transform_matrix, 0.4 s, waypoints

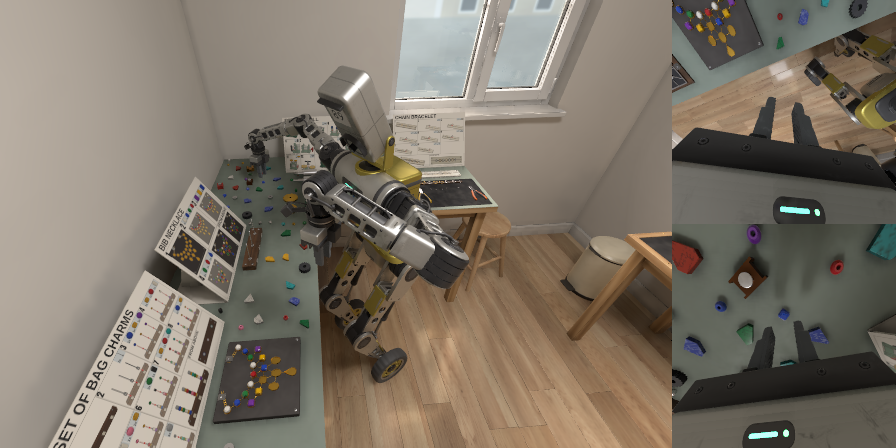R 191 -735 58, 0 0 -100, -80 -60 0, 28. L 340 213 317, 0 -1 -100, -87 -49 1, 24. Base. Camera 598 713 877, -40 -67 -63, -86 52 -1
right matrix: 0.600 -0.800 0.005 0.191 -0.800 -0.600 0.000 -0.735 0.003 -0.004 -1.000 0.058; gripper: 0.028
left matrix: 0.489 -0.872 -0.003 0.340 -0.872 -0.489 -0.007 0.213 0.005 0.006 -1.000 0.317; gripper: 0.024
base: 0.000 0.000 0.000

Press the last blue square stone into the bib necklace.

right matrix: 0.575 -0.818 0.005 0.191 -0.818 -0.575 0.000 -0.735 0.002 -0.004 -1.000 0.058; gripper: 0.025
left matrix: 0.489 -0.872 -0.003 0.340 -0.872 -0.489 -0.007 0.213 0.004 0.006 -1.000 0.317
base: 0.000 0.000 -0.001
